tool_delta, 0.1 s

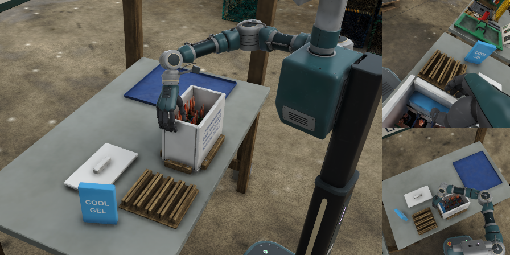R -12 861 1245, 30 95 9, -37 20 -91, 47, tips 30 29 124, 22 91 125, 4 92 125, -13 91 122, -28 99 105. Base. Camera 1063, 2 58 81, 100 -4 0

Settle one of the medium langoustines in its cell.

R509492462493500499498t492502500i501499500m500500500l500500500 B500500500
